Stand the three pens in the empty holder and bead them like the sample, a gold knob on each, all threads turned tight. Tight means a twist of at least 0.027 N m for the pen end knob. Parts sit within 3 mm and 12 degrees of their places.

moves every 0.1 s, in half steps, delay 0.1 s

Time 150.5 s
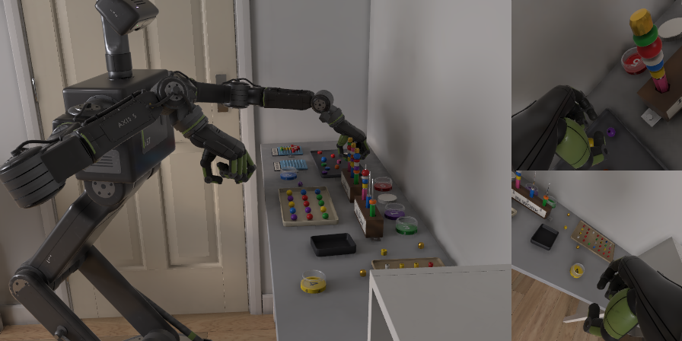C519 R483604523501600500600499490013t517527606i518567607m507544574r490540566l479539560e400581482 L576652695500600500403500523009t517470606i518436608m506457574r490460566l479461560e480600725

L498500500
L498512500
L496528499
L496540499
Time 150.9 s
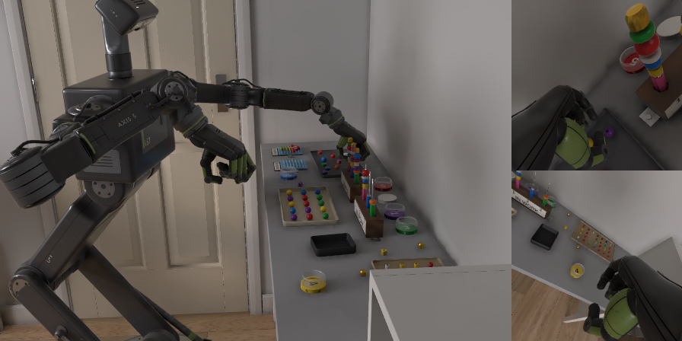C519 R483604523501600500600499490013t517527606i518567607m507544574r490540566l479539560e400581482 L576654695500600500403500523009t517470606i518436608m506457574r490460566l479461560e480600725

L496542499
L498530500
L498520501
L498508500
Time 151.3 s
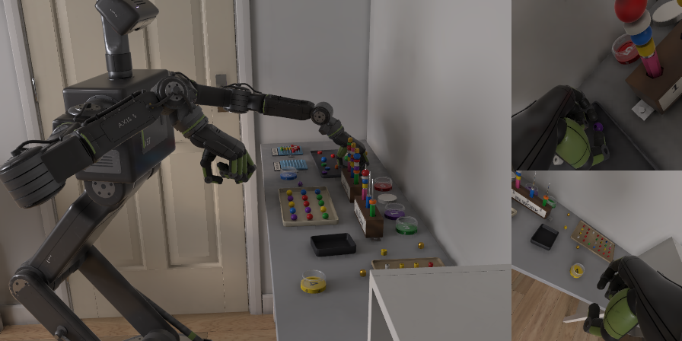C519 R483604523501600500600499490013t517527606i518567607m507544574r490540566l479539560e400581482 L575663695500600500403500523009t517470606i518436608m506457574r490460566l479461560e480603724

hold
hold
Lt500495501i500505500
hold
Lt500496500i501506499
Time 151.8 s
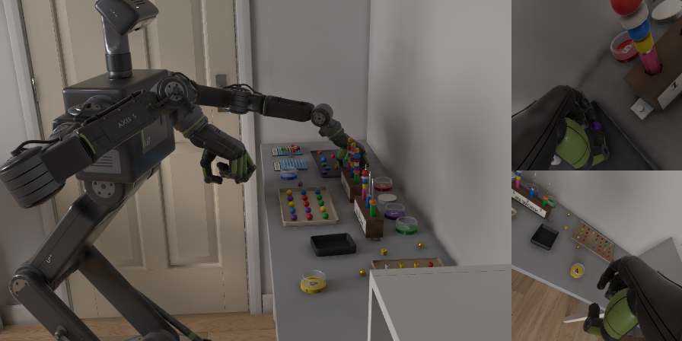C519 R483604523501600500600499490013t517527606i518567607m507544574r490540566l479539560e400581482 L575663695500600500403500523008t517469606i518437608m506457574r490460566l479461560e480604724

Lt500502499i500502499
Lt500501499m500500498r500500498l500500498
Lt500499499i500502499m500500497r500500497
Ll500500498
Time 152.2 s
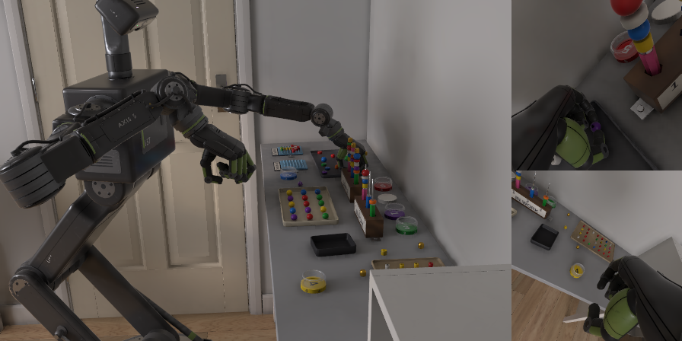C519 R483604523501600500600499490013t517527606i518567607m507544574r490540566l479539560e400581482 L575663695500600500403500523006t517469606i518440608m506457574r490460566l479461559e480604724

Lm500500498r500500498l501499498
hold
L498496500
L498486500
L498472500
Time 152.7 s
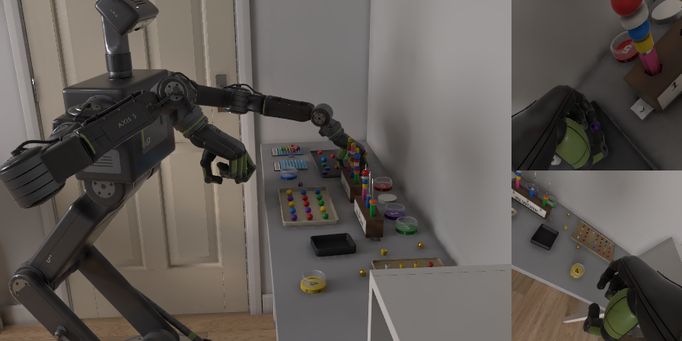C519 R483604523501600500600499490013t517527606i518567607m507544574r490540566l479539560e400581482 L575663695500600500403500523005t517468606i518441608m506457571r490460563l479460557e480604724

L498452500e500478508
L499436496e500472508
L498418483
L498404468
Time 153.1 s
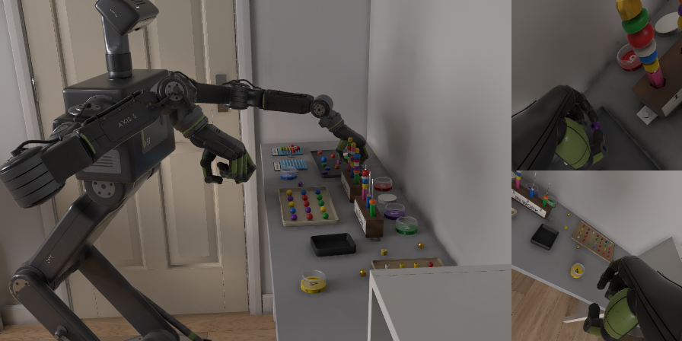C519 R483604523501600500600499490013t517527606i518567607m507544574r490540566l479539560e400581482 L575654694500600500403500523005t517468606i518441608m506457571r490460563l479460556e480600725

L497402454
L496404443
L496408437
L496410435
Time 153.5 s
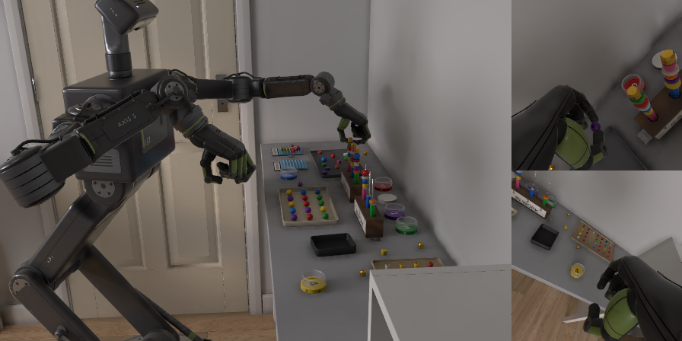C519 R483604523501600500600499490013t517527606i518567607m507544574r490540566l479539560e400581482 L575633685500600500403500523005t517468606i518441608m506457571r490460563l479460556e483595724

L496418427
L496432420e536474464
L493458414500502502500
L494480410
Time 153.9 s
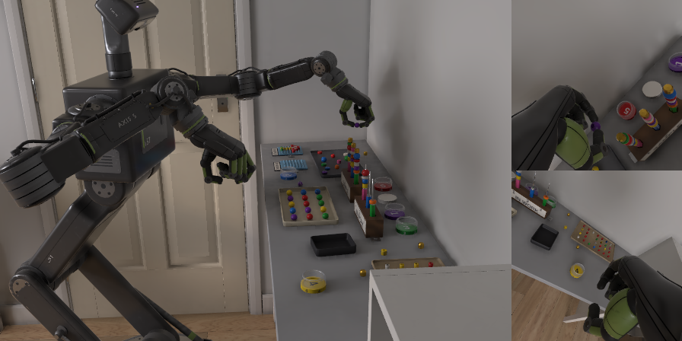C519 R483604523501600500600500490013t517527606i518567607m507544574r490540566l479539560e400581482 L574616669500600501403500523005t517468606i518441608m506457571r490460563l479460556e490590717

L494494403
L494498395
L493504391
L493506391
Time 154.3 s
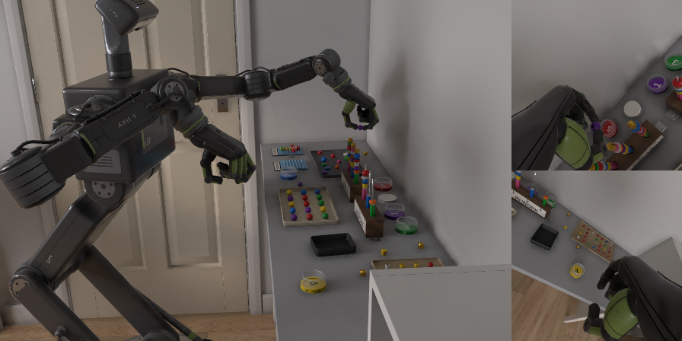C519 R483604523501600500600499490013t517527606i518567607m507544574r490540566l479539560e400581482 L573613648499600500403499524005t517468606i518441608m506457571r490460563l479460556e498589706

L494508393e531496427
L494510393500500500500
L492512393
L492514393
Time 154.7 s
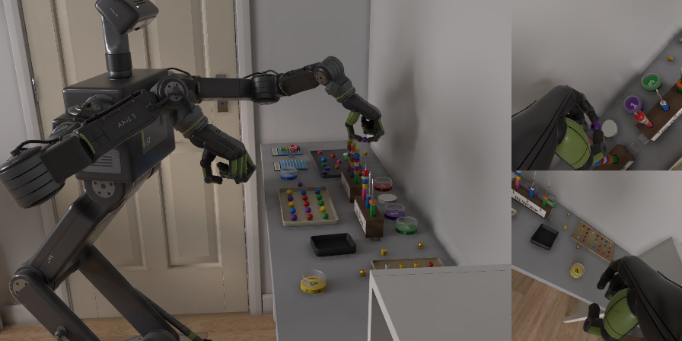C519 R483604522501600500600499490013t517527606i518567607m507544574r490540566l479539560e400581482 L572616623499600501403499524005t517468606i518441608m506457571r490460563l479460556e505589689

L494512393500500500500
L494512395
L494510403
L495508416e500486421
